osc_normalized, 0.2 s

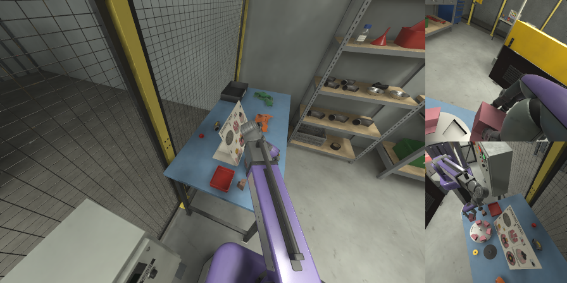R 587 96 226, 21 -14 -97, -24 -97 8, 24, tips 15 26 122, 24 65 123, 5 65 122, -8 29 65, -17 31 57. Base. Camera 31 203 837, 64 26 -72, 38 -92 0

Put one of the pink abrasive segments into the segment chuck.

[0.139, -0.157, -0.174, -0.006, 0.013, -0.180, 0.81, 0.000, 0.000, 0.000, -0.005, -0.008, -0.005, 0.002, 0.004, 0.006, 0.000, 0.000, 0.000, 0.001, 0.004, -0.006, 0.000, 0.000, 0.000]
